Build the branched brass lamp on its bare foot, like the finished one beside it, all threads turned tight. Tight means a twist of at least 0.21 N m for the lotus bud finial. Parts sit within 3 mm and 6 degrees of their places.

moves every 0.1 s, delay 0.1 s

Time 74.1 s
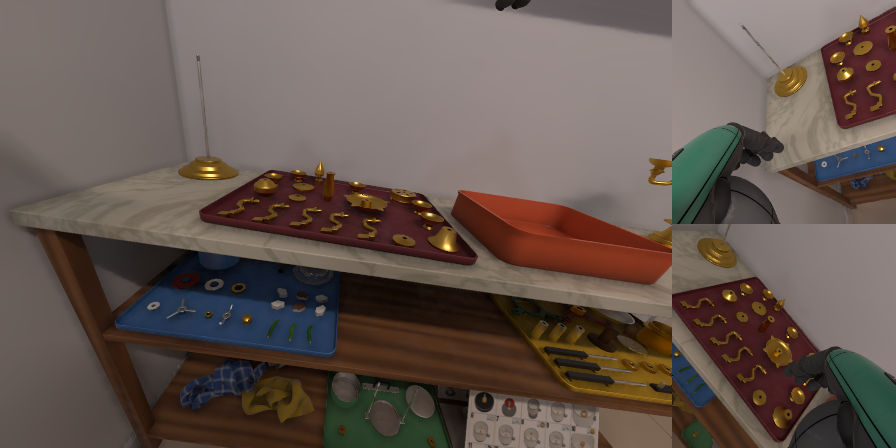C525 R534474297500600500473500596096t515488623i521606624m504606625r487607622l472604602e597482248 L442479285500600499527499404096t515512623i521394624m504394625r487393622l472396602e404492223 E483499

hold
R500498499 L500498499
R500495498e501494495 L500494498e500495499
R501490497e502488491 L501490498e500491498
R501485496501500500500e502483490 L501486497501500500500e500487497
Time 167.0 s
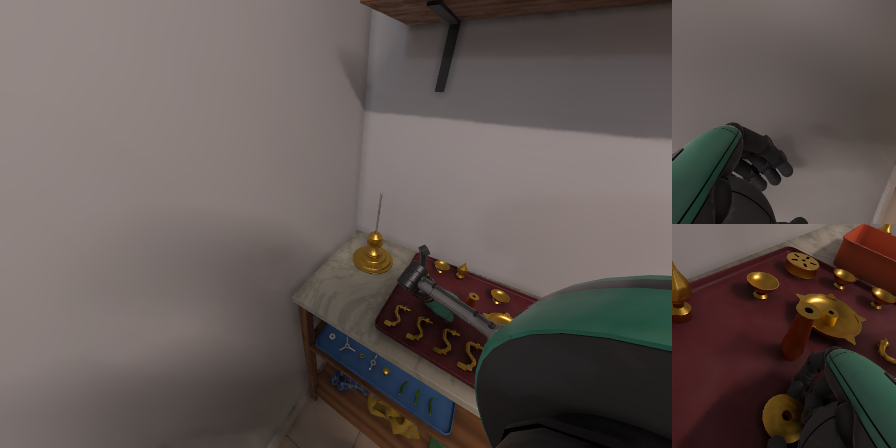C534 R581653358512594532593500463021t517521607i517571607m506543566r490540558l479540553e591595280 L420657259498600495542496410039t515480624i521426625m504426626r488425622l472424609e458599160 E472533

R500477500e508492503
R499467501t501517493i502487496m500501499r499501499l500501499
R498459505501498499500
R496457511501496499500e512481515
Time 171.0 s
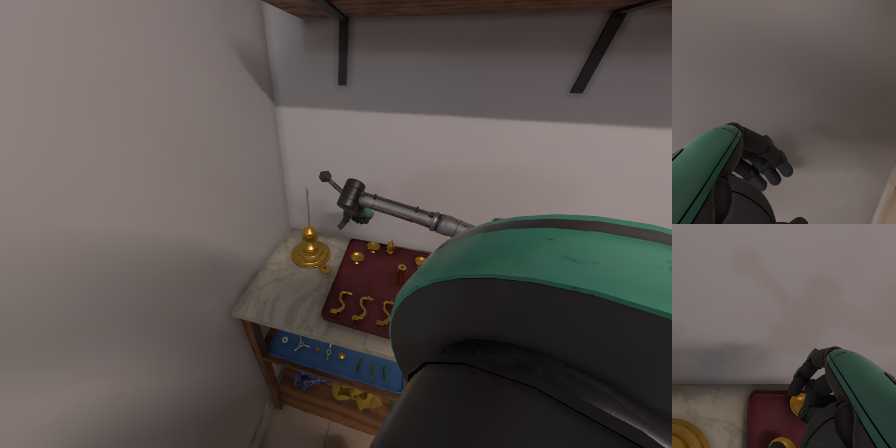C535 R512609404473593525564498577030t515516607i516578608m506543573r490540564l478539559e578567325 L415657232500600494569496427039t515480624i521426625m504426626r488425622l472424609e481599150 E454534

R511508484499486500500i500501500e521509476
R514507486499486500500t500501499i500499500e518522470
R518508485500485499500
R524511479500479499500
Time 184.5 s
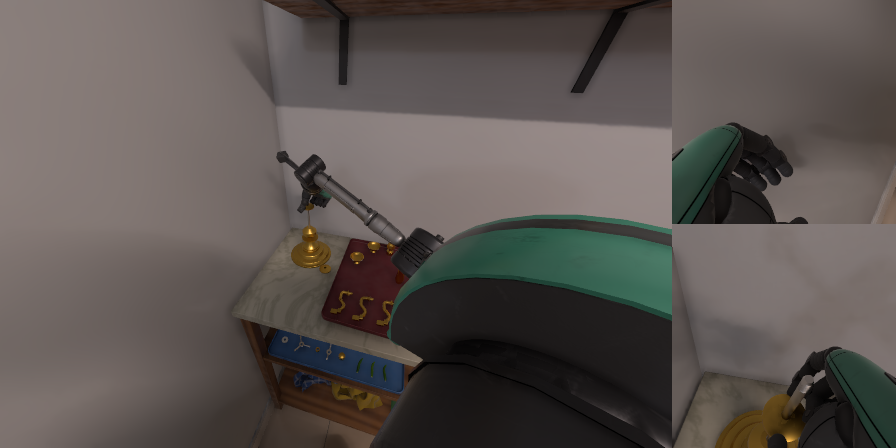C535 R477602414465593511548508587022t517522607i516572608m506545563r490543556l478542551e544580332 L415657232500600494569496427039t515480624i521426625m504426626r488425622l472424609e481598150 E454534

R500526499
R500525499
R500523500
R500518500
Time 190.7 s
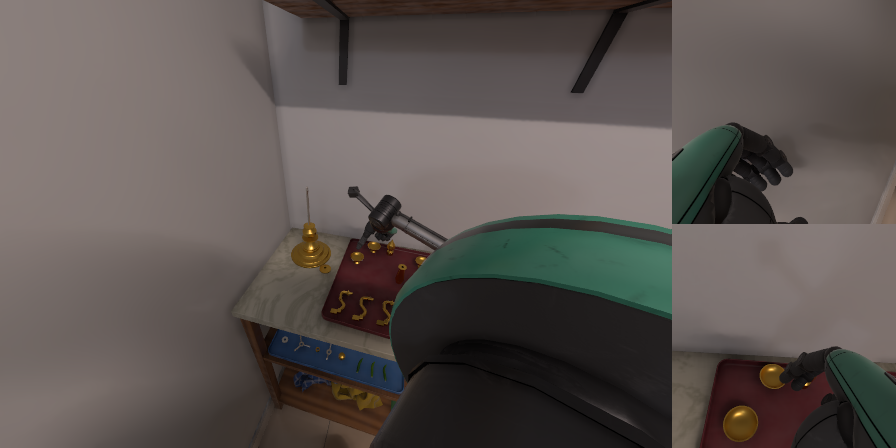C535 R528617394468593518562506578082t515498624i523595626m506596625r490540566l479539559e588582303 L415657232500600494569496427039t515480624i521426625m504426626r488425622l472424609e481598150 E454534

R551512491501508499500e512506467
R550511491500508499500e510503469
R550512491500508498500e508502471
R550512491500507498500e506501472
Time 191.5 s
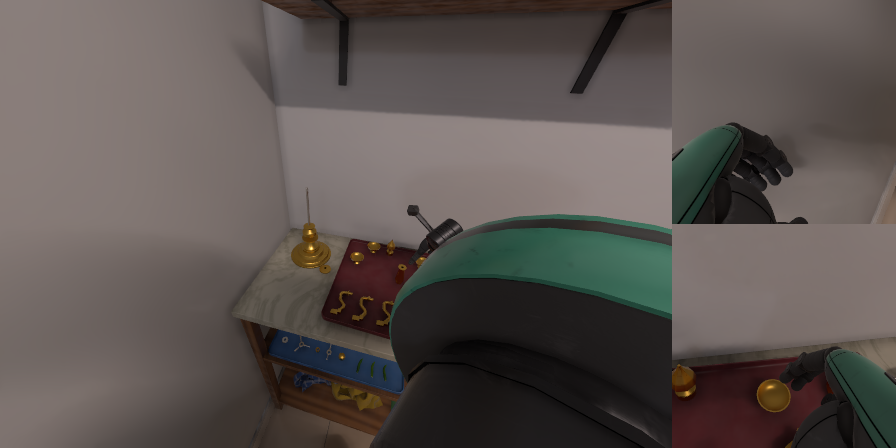C535 R574628386477594526579503561082t515498624i523595626m506596625r490540566l479539559e596584278 L415657232500600494569496427039t515480624i521426625m504426626r488425622l472424609e481598150 E454534

R550511492500508499500
R550512491500507498500e503497487
R548511492501507498500e503496489
R545510492501507499500e502497492
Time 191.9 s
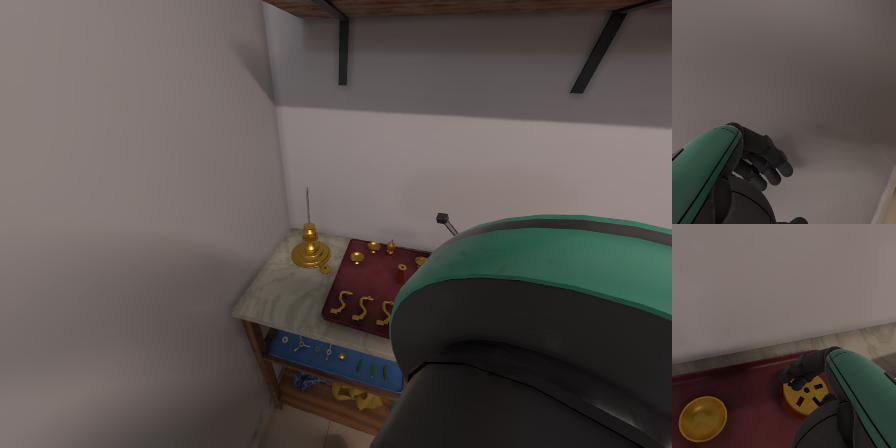C535 R596633383481594528585502552082t515499624i523595626m506596625r490540566l479539559e597584271 L415657232500600494569496427039t515480624i521426625m504426626r488425622l472424609e481598150 E454534

R536508494500506499500
R526506495500504499500
R513503497
R505501499
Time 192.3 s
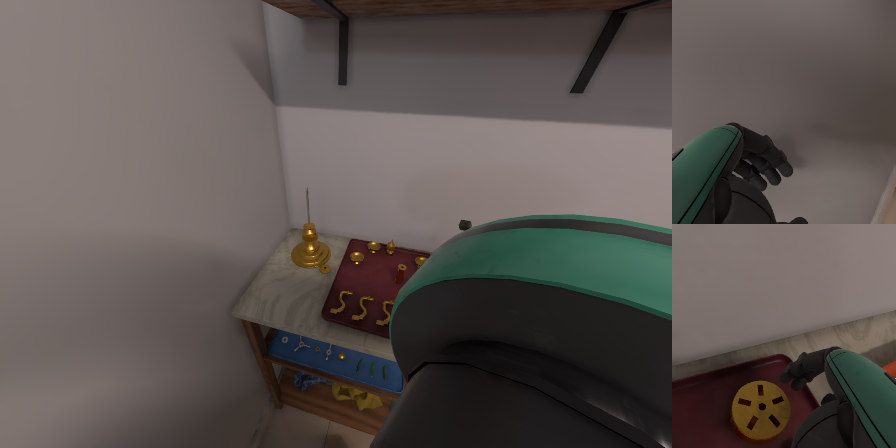C535 R612636380484594530589500545082t515499624i523595626m506596625r490540566l479539559e597583269 L415657232500600494569496427039t515480624i521426625m504426626r488425622l472424609e481598150 E454534

hold
hold
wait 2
R499499500
R499499501
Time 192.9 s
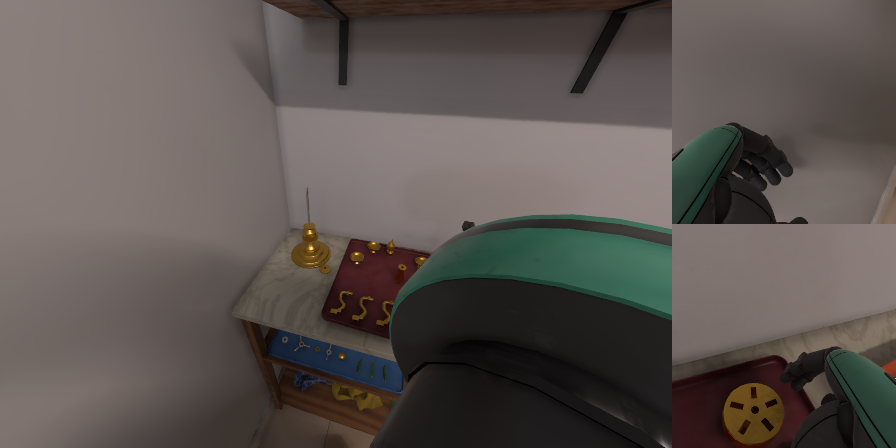C535 R613637380485594531590500544082t515499624i523595626m506596625r490540566l479539559e597583268 L415657232500600494569496427039t515480624i521426625m504426626r488425622l472424609e481598150 E454534

hold
hold
hold
R500507509
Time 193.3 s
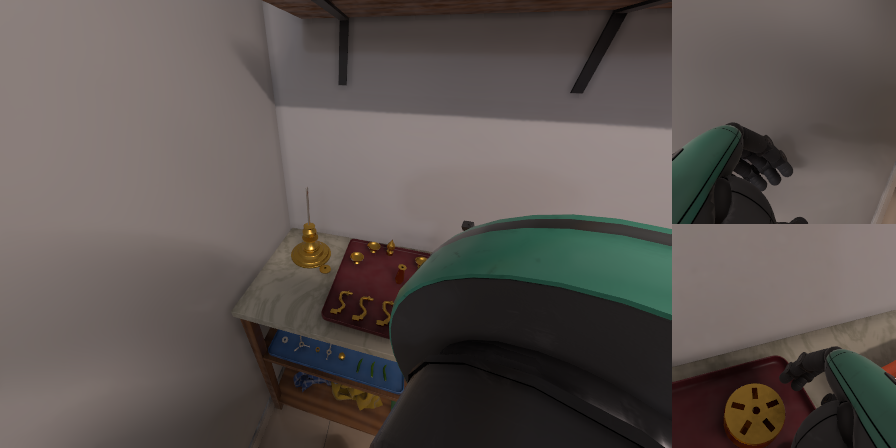C535 R613637380485594531590500544082t515499624i523595626m506596625r490540566l479539559e597583269 L415657232500600494569496427039t515480624i521426625m504426626r488425622l472424609e481598150 E454534

R500514517500501500500
R500517517
R501516511
R500514505
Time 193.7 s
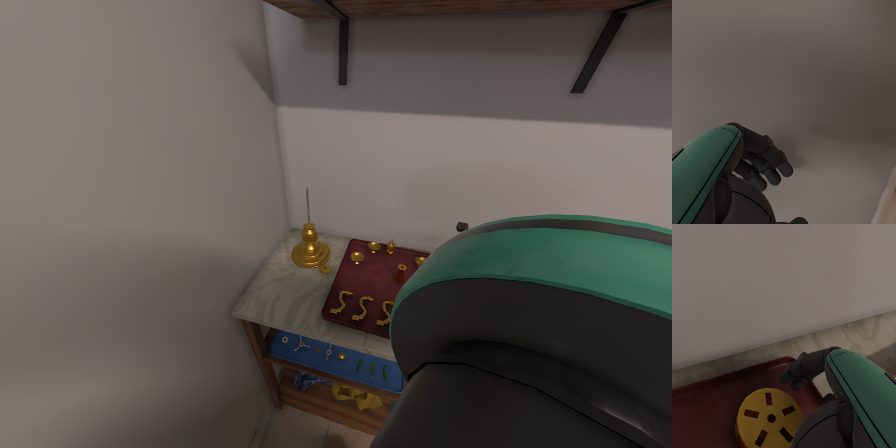C535 R613642385485594531590500544082t515499624i523595626m506596625r490540566l479539559e596585274 L415657232500600494569496427039t515480624i521426625m504426626r488425622l472424609e481598150 E454534

R500512501
R500507499
hold
R500500500
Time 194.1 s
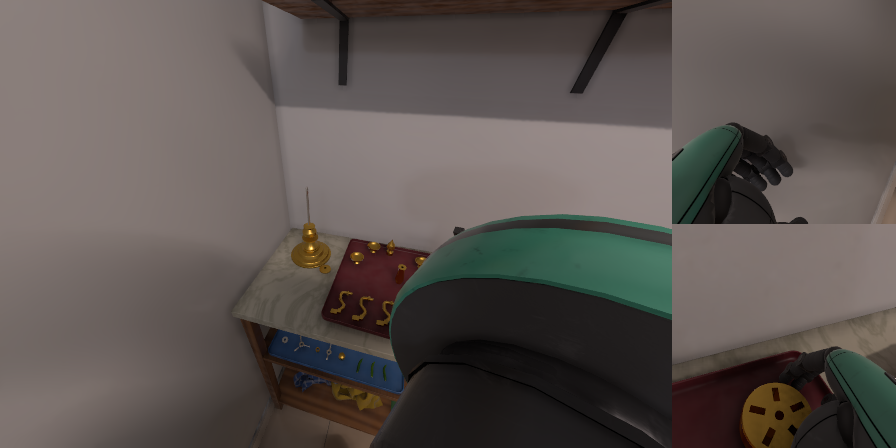C535 R613647386485594531590500544082t515499624i523595626m506596625r490540566l479539559e594587276 L415657232500600494569496427039t515480624i521426625m504426626r488425622l472424609e481598150 E454534

hold
Rt500504500i500498500m500497500
Rt500506500i500496500m500495500
Rt500506500i500496500m500495500
Rt500506500i500496500m500495500
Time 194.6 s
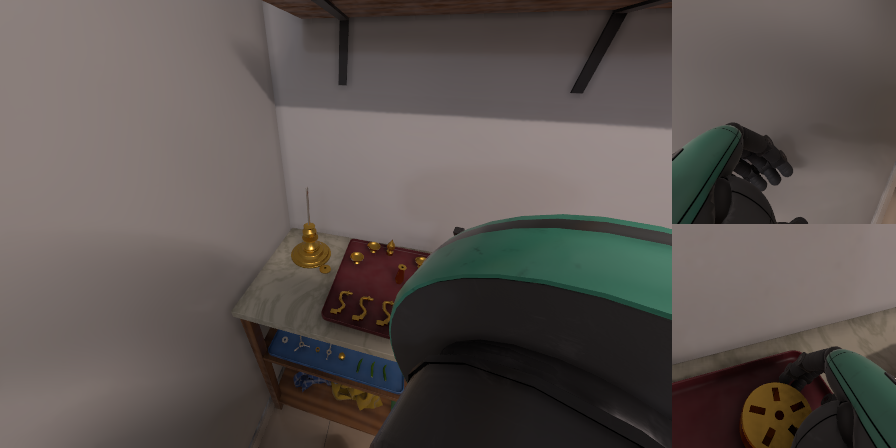C535 R613647386485594531590500544074t515503624i523592626m506592625r490540566l479539559e594587276 L415657232500600494569496427039t515480624i521426625m504426626r488425622l472424609e481598150 E454534

Rt500506500i500496500m500495500
Rt500505500i500496500m500495500
Rt499500500i500496500m500495500
Ri501500500m500500501
Rt500515499i500494500m500494499r500500499l500501499
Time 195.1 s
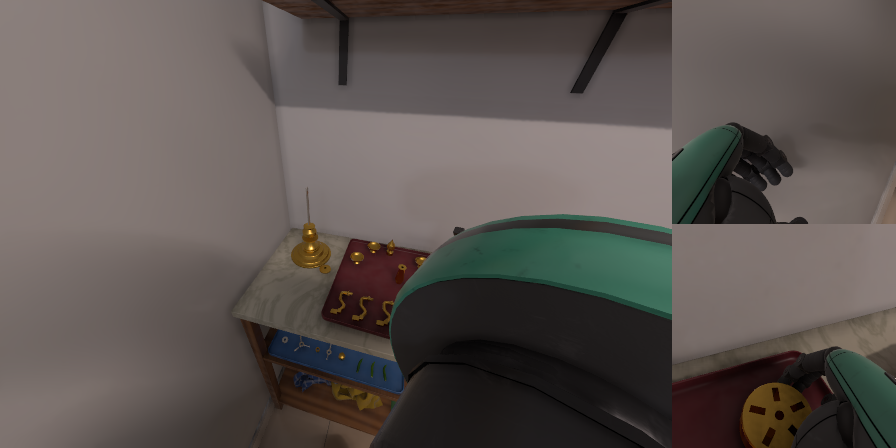C535 R613647386485594531590500544065t515507624i524587625m506586626r490540566l479539559e594587276 L415657232500600494569496427039t515480624i521426625m504426626r488425622l472424609e481598150 E454534

Rt502531496i499487500m500487498r500500497l500500498
Rt504541491i498481498m500481496l501500497
Rr500500497l501501497
Rt504540490i499479497m500479495r500500497l501501497
Rr500500497
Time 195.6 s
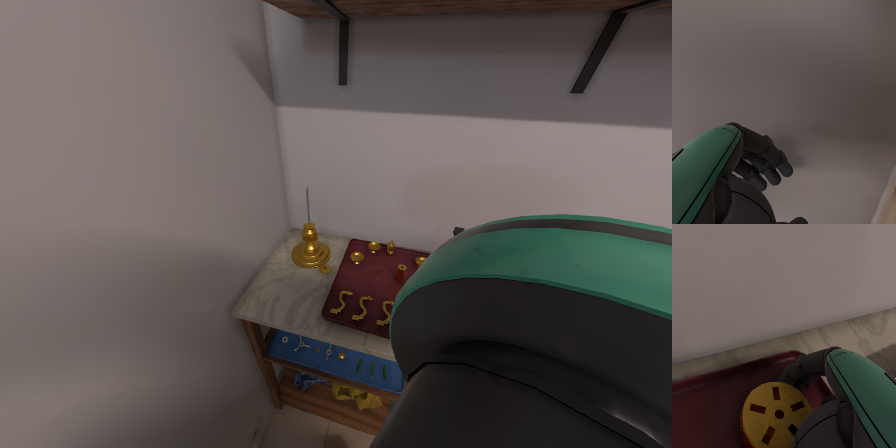C535 R613647386485594531590500544060t515511624i524586625m506586625r490540562l479540556e594587276 L415657232500600494569496427039t515480624i521426625m504426626r488425622l472424609e481598150 E454534

Rr500500497l500500498
R499497500
R499487500i498479498r500501497l500500498e505494498
R499475500e508490497
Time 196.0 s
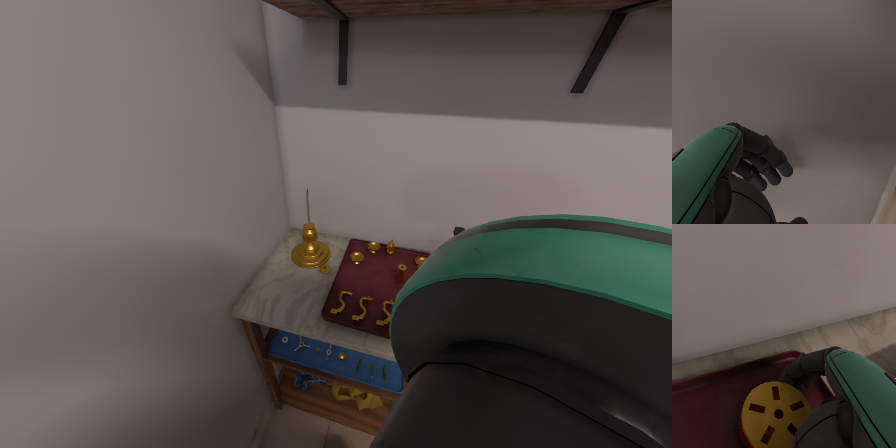C535 R613646386485594530590501543060t516511625i524586625m507585625r491540559l479540553e594587276 L415657232500600494569496427039t515480624i521426625m504426626r488425622l472424609e481598150 E454534

R499460501e509488496
R497452500502500500500r499501499l500501499e508489495
R489450501506499501500e505494492
R480455504511499502500e500501489
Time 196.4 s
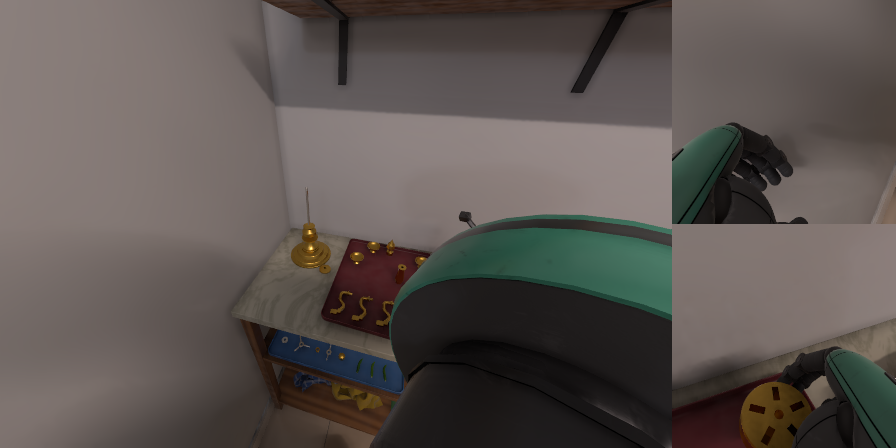C535 R612631387485593532590499544060t515511625i524586625m507585625r490541557l479541552e597582274 L415657232500600494569496427039t515480624i521426625m504426626r488425622l472424609e481598150 E454534

R471463506516499503500r500501499l500501499e494509487
R464469508520499504500e488516487
R459473509522499504500e482522487
R456473510523499504500e477526490
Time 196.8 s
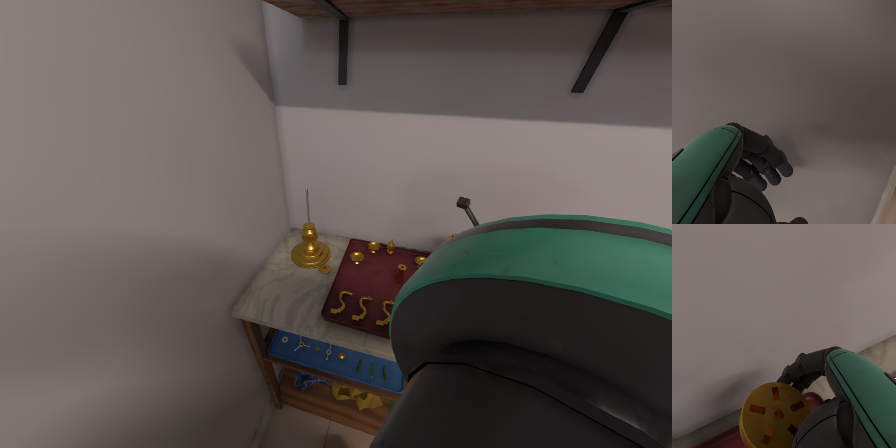C535 R599616390481582554590493544060t515511625i524586625m507585625r490542556l478542551e595586269 L415657232500600494569496427039t515480624i521426625m504426626r488425622l472424609e481598150 E454534

R454474511523498504500e474526494
R454474511521498504500e472525498
R454474511517497503500e474521504
R454475512514496502500e478517509
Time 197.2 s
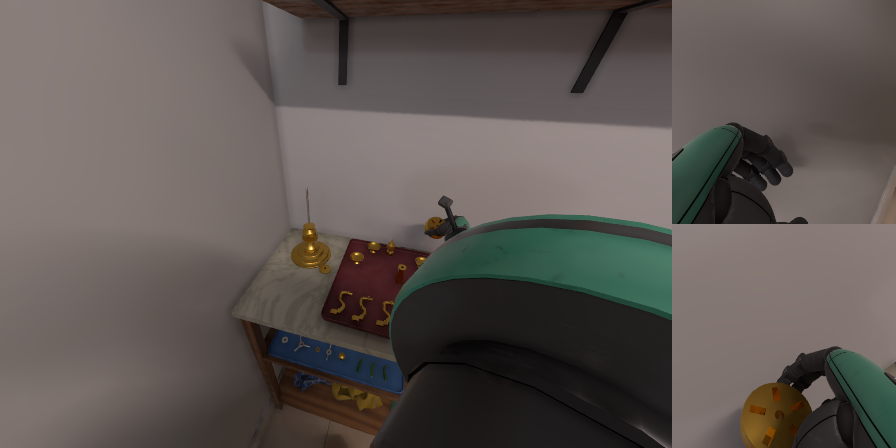C535 R580605396475561576589484542060t514511625i524586625m506585625r490542556l478542551e585597266 L415657232500600494569496427039t515480624i521426625m504426626r488425622l472424609e481599150 E454534

R454476512509495500500t507540490r500501500e485512515
R454476513505494499500e491507521
R453477513501493498500e497501527
R452477513497492497500e501495534
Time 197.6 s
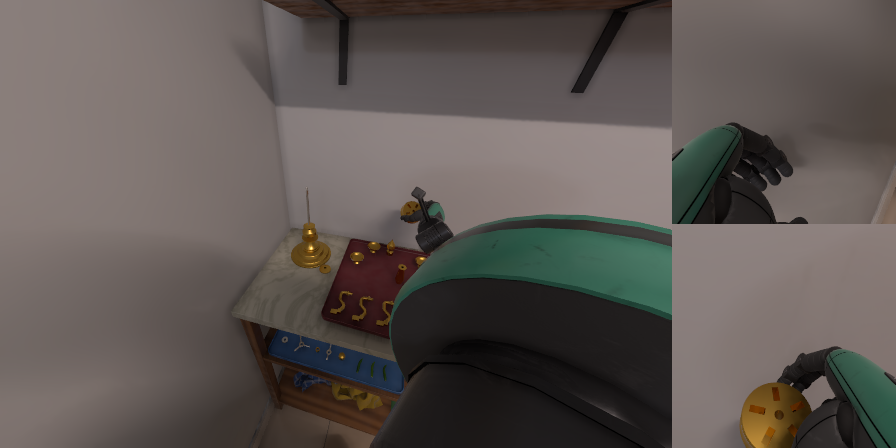C535 R560595402470552580586479546060t515510625i524586625m506585625r490543556l478542551e577602273 L415657232500600494569496427039t515480624i521426625m504426626r488425622l472424609e481598150 E454534

R452478514493491495500e504489542
R452478514489490494500e504484549
R452479514486490493500e501479555
R451479515485489492500e496473558
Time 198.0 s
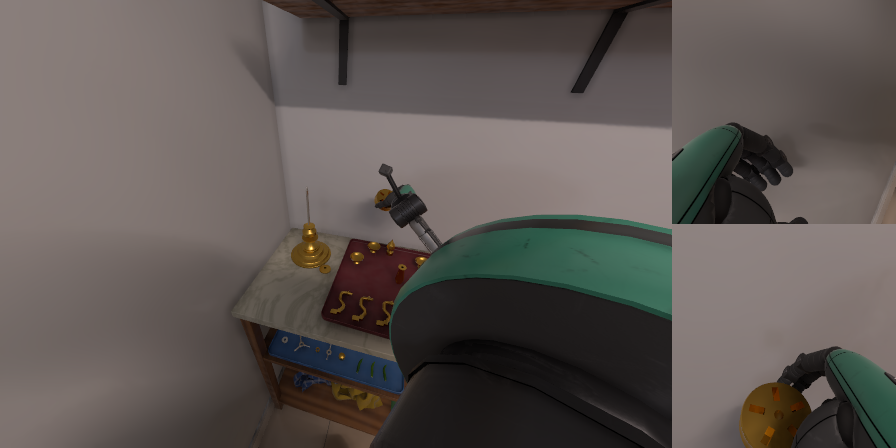C535 R542588407464561570579479558060t515510625i524586625m506585625r490543556l478542551e578598290 L415657232500600494569496427039t515480624i521426625m504426626r488425622l472424609e481598150 E454534

R451479515485489492500e491468558
R451479515485490492500
R452479515485490492500
R452479515485490492500e473458550
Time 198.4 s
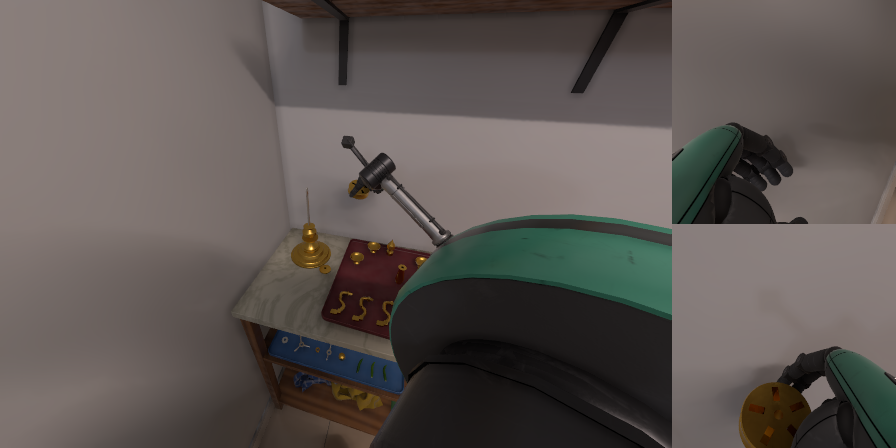C535 R518581414464581546565487575060t516510625i524586625m506585625r490543556l478542551e574586315 L415657232500600494569496427039t515480624i521426625m504426626r488425622l472424609e481598150 E454534

R456479515485490492500e465464542
R460481514487491493500e457474533
R466484510490493496500e461480523
R474487506493495497500e470485515
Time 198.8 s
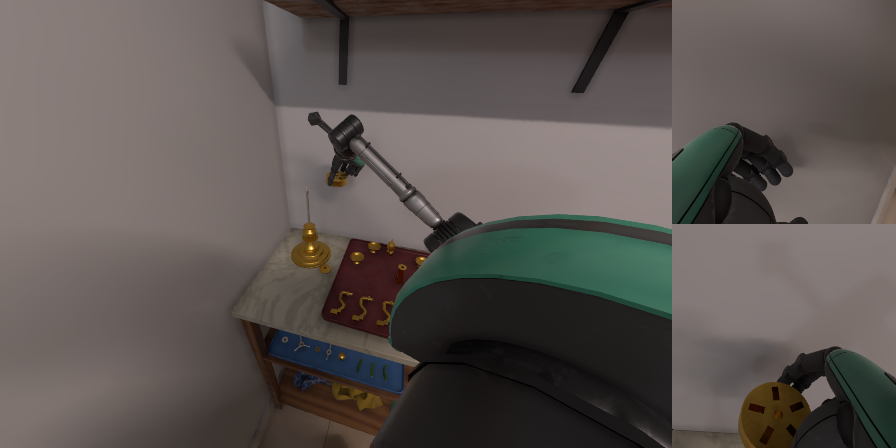C535 R500574419469592522553497585060t517510625i524586625m506585625r490543556l478542551e559571333 L415657232500600494569496427039t515480624i521426625m504426626r488425622l472424609e481598149 E454534

R486491503497497499500e483492507
Re494498502
hold
Rt502540490i498479498
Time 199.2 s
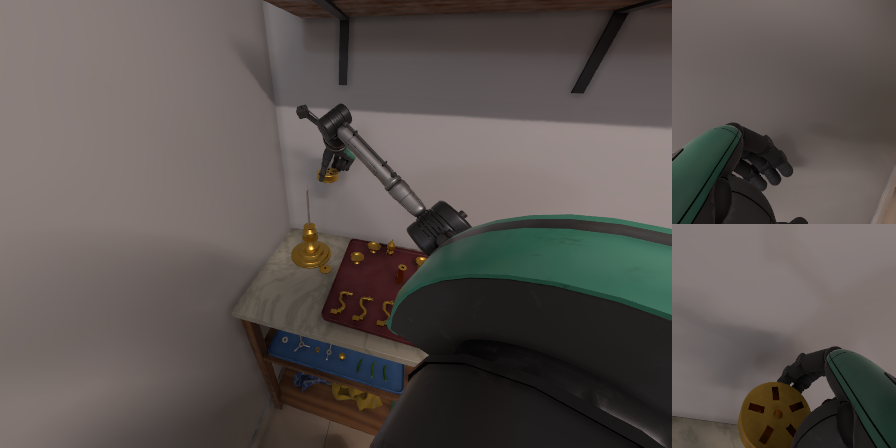C535 R495572421470594517550500587060t517510625i524586625m506585625r490543556l478542551e551567337 L415657232500600494569496427039t515480624i521426625m504426626r488425622l472424609e482598150 E454534

hold
hold
R499496498500500500500
R500495497
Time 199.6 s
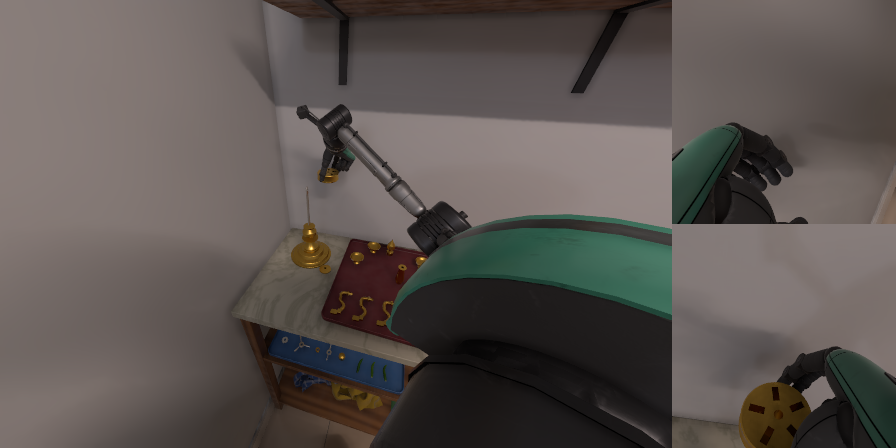C535 R495573421470594517550500587060t516510625i524586625m506585625r490543556l478542551e551567337 L415657232500600494569496427039t515480624i521426625m504426626r488425622l472424609e481598149 E454534

hold
hold
hold
R489498494501499500500
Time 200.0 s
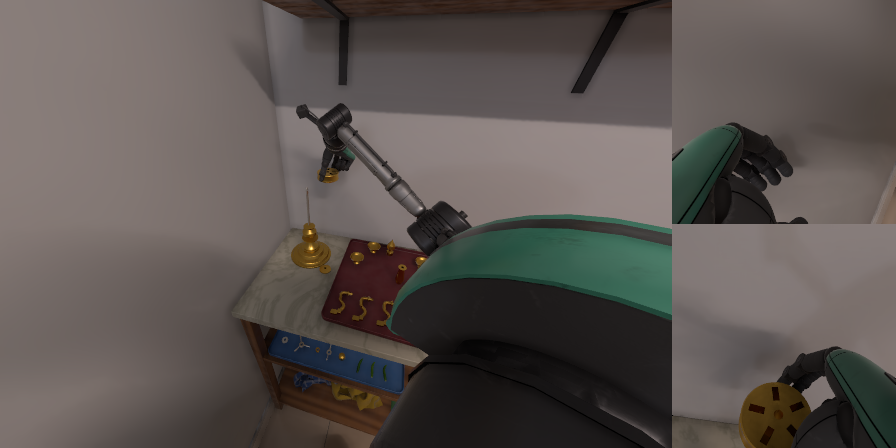C535 R495572420470594517550500587060t516510625i524586625m506585625r490543556l478542551e551567337 L415657232500600494569496427039t515480624i521426625m504426626r488425622l472424609e481598150 E454534

R477498489501498500500
R470498486501498499500
R470498485501498499500
R473498487501497500500
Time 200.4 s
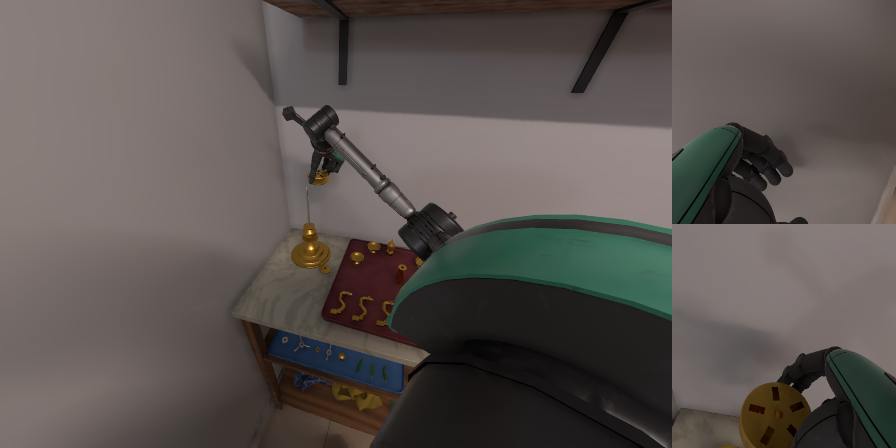C535 R485573416471594517548499588060t516510625i524586625m506585625r490543556l478542551e547568337 L415657232500600494569496427039t515480624i521426625m504426626r488425622l472424609e481598150 E454534

R479499489
R488500493501499500500
R497501497
R501503499
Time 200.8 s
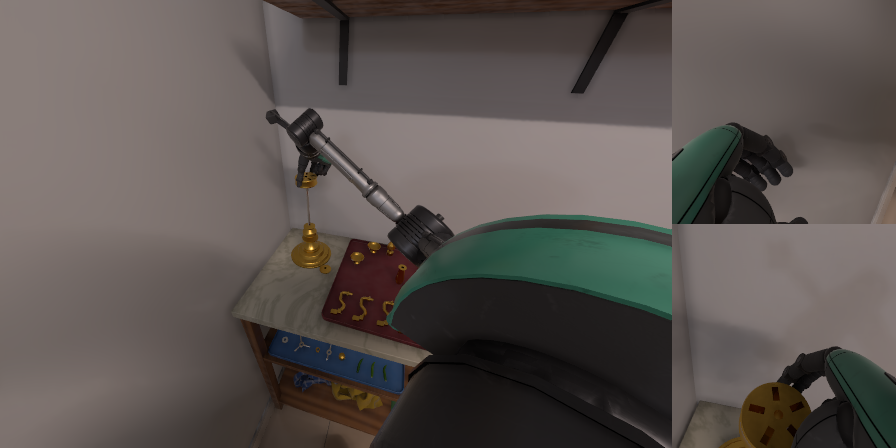C535 R478574413471594518546498589060t516510625i524586625m506585625r490543556l478542551e542569337 L415657232500600494569496427039t515480624i521426625m504426626r488425622l472424609e482598150 E454534

R501503499
R500504499
R500504499
hold
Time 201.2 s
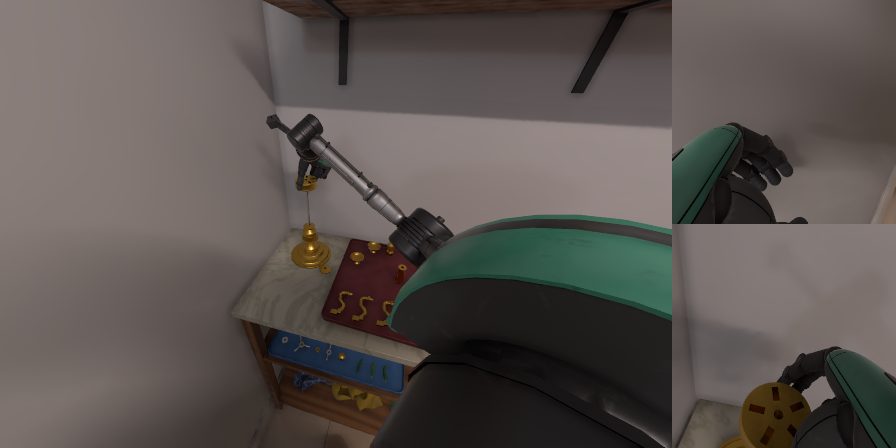C535 R478576413470594518546498589060t516510625i524586625m506585625r490543556l478542551e542571336 L415657232500600494569496427039t515480624i521426625m504426626r488425622l472424609e481598150 E454534

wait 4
R501497499
hold
R501497498
hold
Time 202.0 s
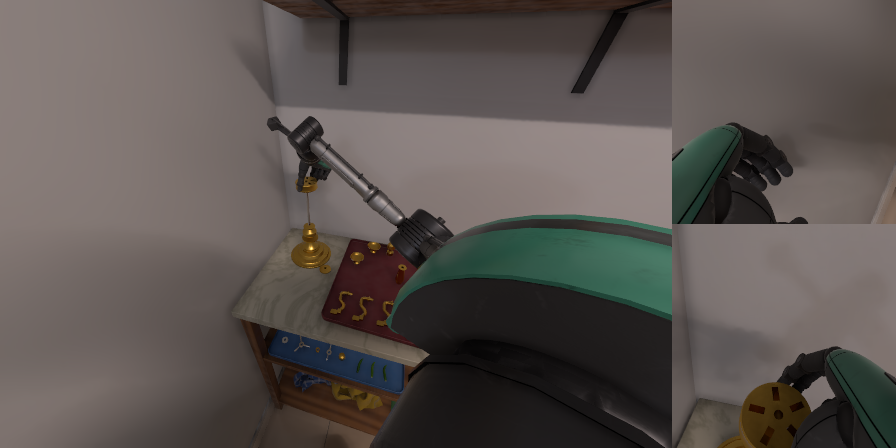C535 R478577413470594518546498589060t516510625i524586625m506585625r490543556l478542551e543571336 L415657232500600494569496427039t515480624i521426625m504426626r488425622l472424609e481598150 E454534

hold
R501508499
R501520499
R501527498e509509495
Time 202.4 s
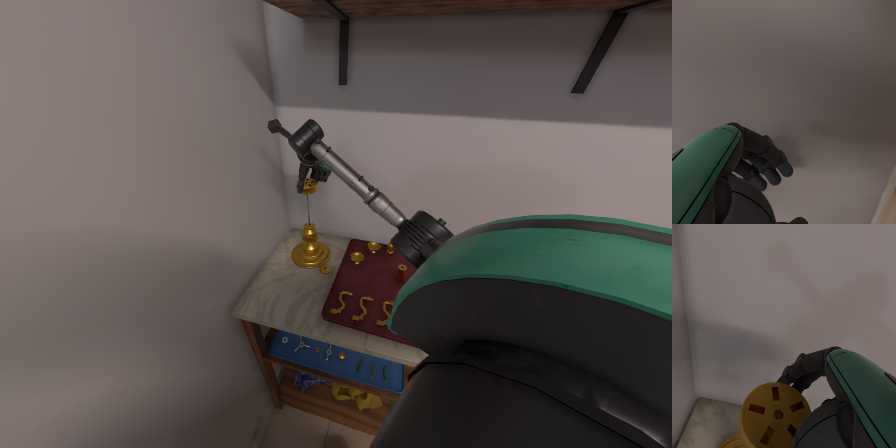C535 R478578413470594518546498589060t516510625i524586625m506585625r490543556l478542551e543572336 L415657232500600494569496427039t515480624i521426625m504426626r488425622l472424609e481598150 E454534

R500527498e508508495
R500527498e506509495
R500527498e505509494
R500527498e505509494
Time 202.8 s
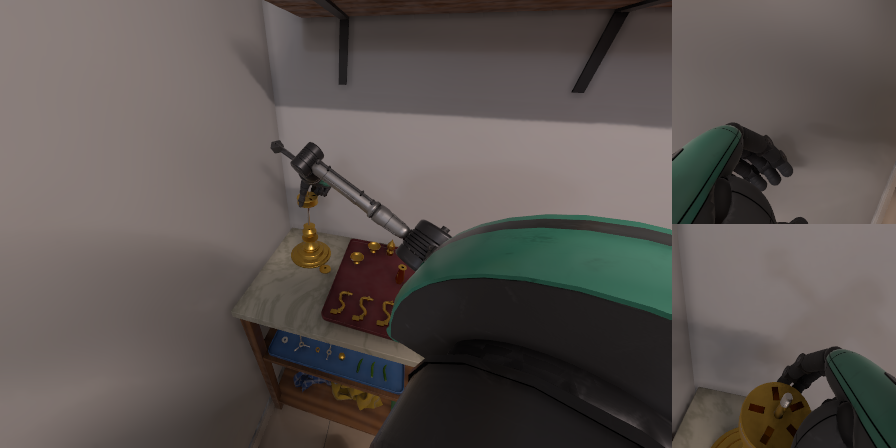C535 R478592413470594518546498589060t516510625i524586626m506585625r490543556l478542551e546575333 L415657232500600494569496427039t515480624i521426625m504426626r488425622l472424609e481598149 E454534

R500526498e504508494
R500527498e504508494
R500525498
R500519498t502540490m499480496
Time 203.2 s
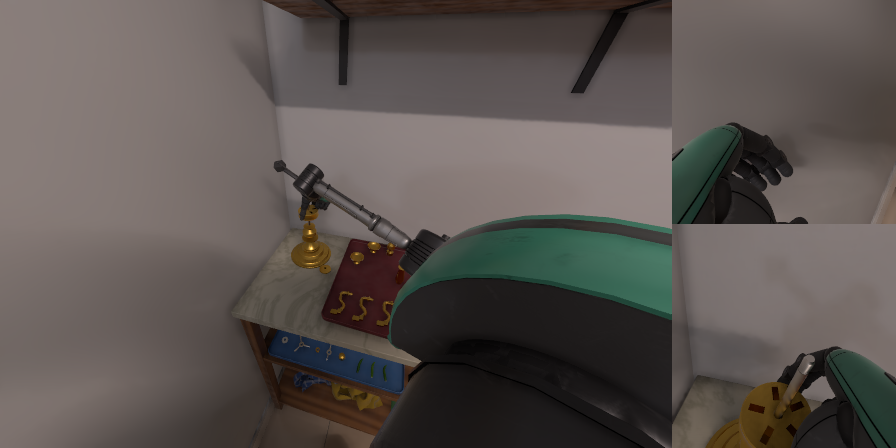C535 R478605413470594518546498589060t516510625i524586626m506585625r490543556l478542551e547579331 L415657232500600494569496427039t515480624i521426625m504426626r488425622l472424609e481598149 E454534

R500512498
R500508498
R501506498
R501502498
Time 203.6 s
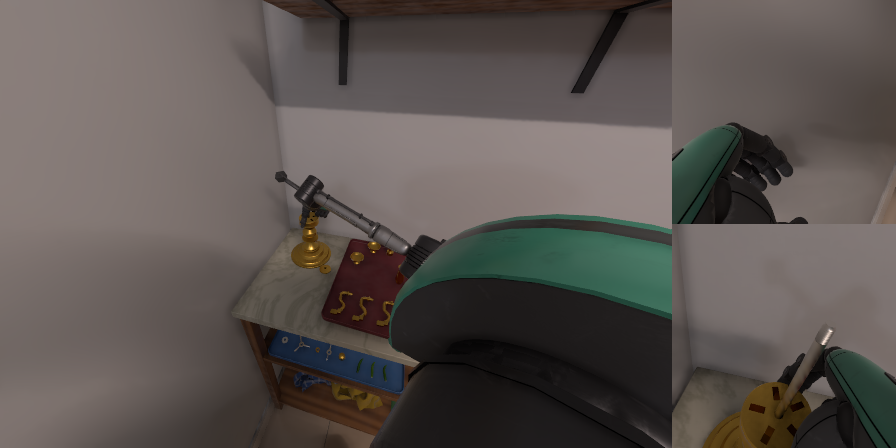C535 R478611413470594518546498589060t516511625i524586626m506585625r490543556l478542551e548581330 L415657232500600494569496427039t515480624i521426625m504426626r488425622l472424609e481598149 E454534

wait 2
R500499498t500521497i499489499m500490498
Rt500499500i500499500m500499500
Ri500501500m500501500
Rt500498500i500501500m500501500
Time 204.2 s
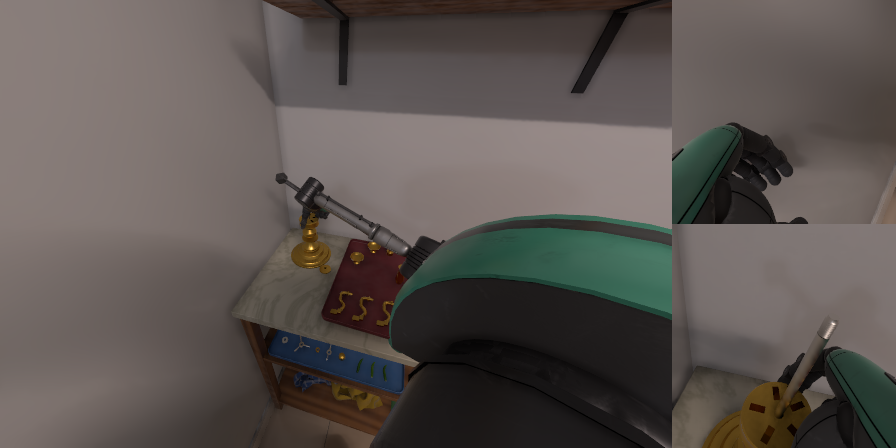C535 R478612413470594518546498589062t516510625i524587625m506586625r490543556l478542551e548582330 L415657232500600494569496427039t515480624i521426625m504426626r488425622l472424609e481598150 E454534

Rt500499500i500501500m500501500
R500500499t500498500i500502500m500502500
Rt500490499i500508500m500508500r500499504l500499503
Rt499489500i500511500m500511500
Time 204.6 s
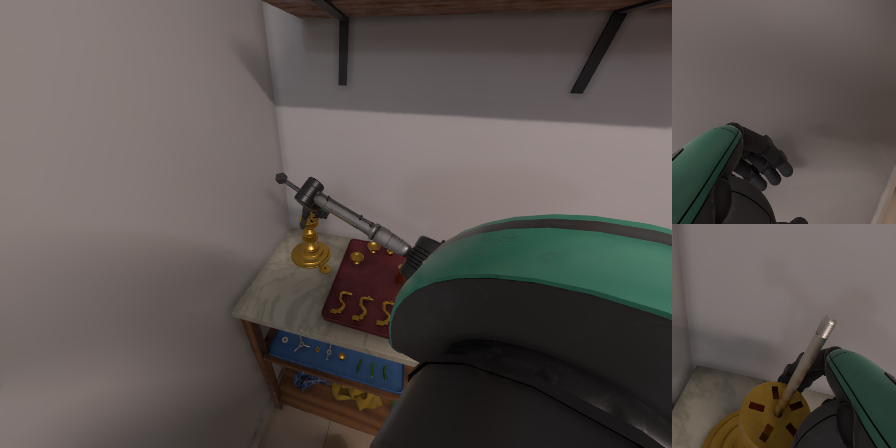C535 R478612413470594518546498589067t516508625i524590625m506589626r490543556l478542551e548582330 L415657232500600494569496427039t515480624i521426625m504426626r488425622l472424609e481598150 E454534

Rt499492500i500508500m501507500r500497504l501498506
Rt500498500i500501500m501501500r500499505l500499503
R503495498t500501500i500497500m500497500r500499505l500500503
R508487495i500496500r500501503l500500502
